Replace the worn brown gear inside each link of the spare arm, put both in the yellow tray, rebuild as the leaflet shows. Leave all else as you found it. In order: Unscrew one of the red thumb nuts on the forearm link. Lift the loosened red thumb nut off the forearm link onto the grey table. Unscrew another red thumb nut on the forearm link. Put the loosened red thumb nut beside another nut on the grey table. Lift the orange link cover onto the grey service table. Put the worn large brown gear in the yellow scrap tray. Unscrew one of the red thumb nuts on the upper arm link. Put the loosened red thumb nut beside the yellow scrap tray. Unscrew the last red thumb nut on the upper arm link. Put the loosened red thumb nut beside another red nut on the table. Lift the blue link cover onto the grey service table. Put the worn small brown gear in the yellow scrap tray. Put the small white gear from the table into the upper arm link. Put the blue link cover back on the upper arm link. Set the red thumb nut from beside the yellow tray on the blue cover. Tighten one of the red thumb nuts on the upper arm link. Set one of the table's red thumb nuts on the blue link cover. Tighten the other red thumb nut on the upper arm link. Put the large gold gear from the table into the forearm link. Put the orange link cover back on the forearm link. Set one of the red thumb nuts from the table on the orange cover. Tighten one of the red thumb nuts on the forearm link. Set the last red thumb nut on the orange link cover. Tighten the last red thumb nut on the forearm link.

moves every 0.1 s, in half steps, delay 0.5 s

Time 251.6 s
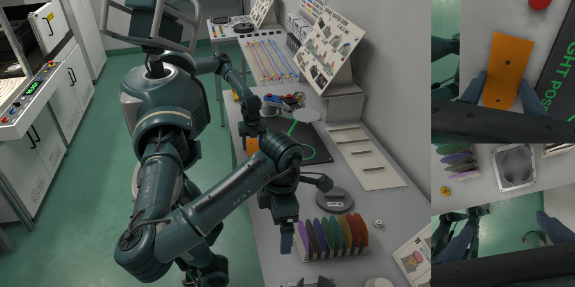C537 R521646363500600500508500400110e457619333 L520710519500600501600500507055e491641586

hold
L501502501
L501486501500502500500
L504460501500504500500
L504422501500510500500
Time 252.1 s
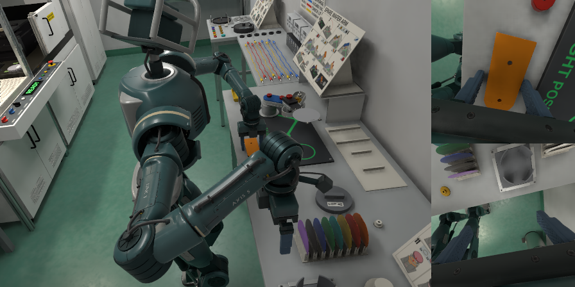C537 R521646363500600500508500400110e457619333 L520710519500600500600500508068e491641586

L507394504500516500500e503446514
L516382513500520500500
L527380518500520500466
L537384525501522501500
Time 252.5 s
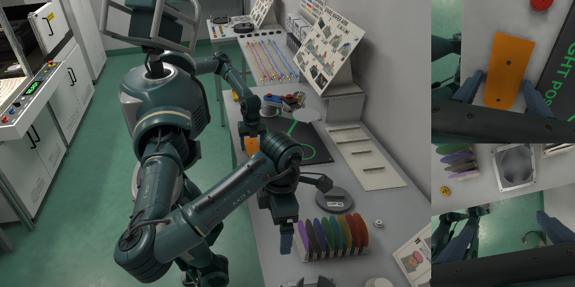C537 R521647363500600500508500400110e457619333 L520710519500600501600500508068e491640586

L545392531501522501500
L557396536500520500500
L565404542500520500500
L575420549500522500500
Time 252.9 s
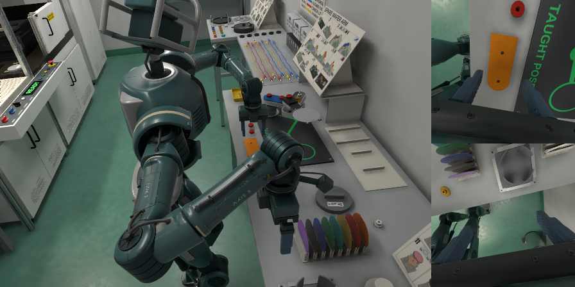C537 R521646363500600500508500400110e457619333 L522690520501600500600499497068e491630589

L587436557500524500500
L595472563500524500500e523486483
L599508564501524499500e525492480
L595540563501524499500e525506480
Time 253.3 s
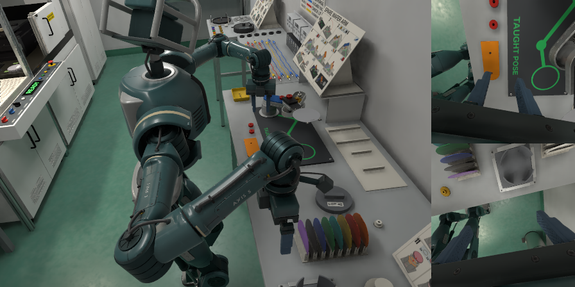C537 R521646363500600500508500400110e457619333 L532666526501600500598499482038e491621590

L584556557501522499500
L561556541501516499500
L536544524
L516528510501502499500
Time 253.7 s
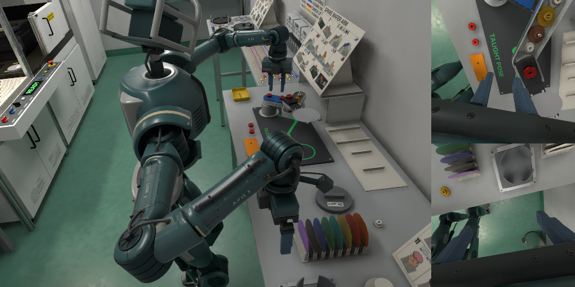C537 R521646363500600500508500400110e457618333 L546652536500600500595500468034e495616587

hold
hold
hold
L497514500501500499488
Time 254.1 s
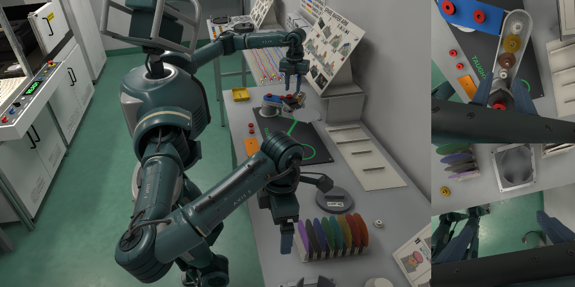C537 R521646363500600500508500400110e457619333 L566661549499600499588500452034e500618583

L497526500
L500538500
L500542500
L500540500
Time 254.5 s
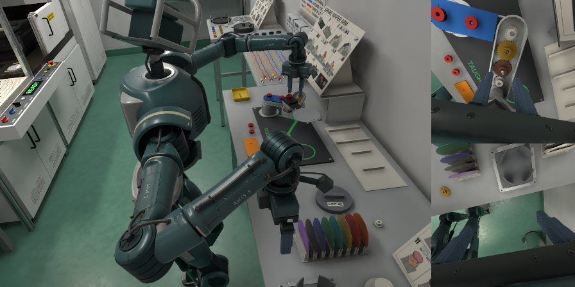C537 R521646363500600500508500400110e457619333 L568665550500600500587500451034e501620582

L500530500
L500518500
L500508500500500500485
L500502500
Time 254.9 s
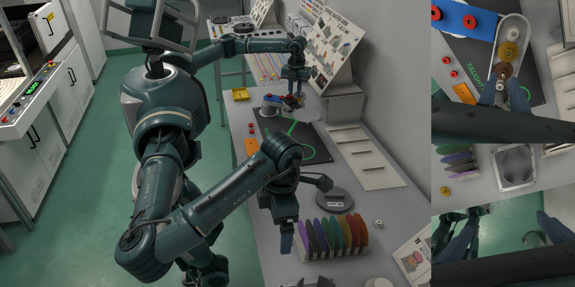C537 R521646363500600500508500400110e457619333 L568669550500600500587500451022e500621583

hold
hold
L500498500
L500486500
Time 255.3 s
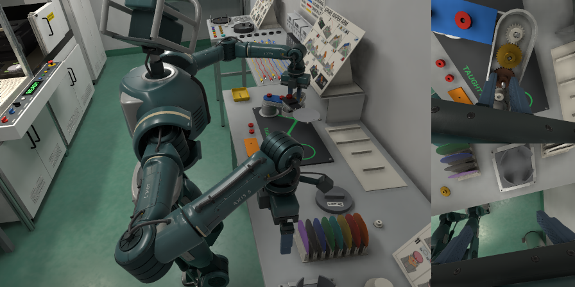C537 R521646363500600500508500400110e457619333 L568676550500600500587500451022e500624583

L500470500
L500454500
L496446504
L480450531500496500500
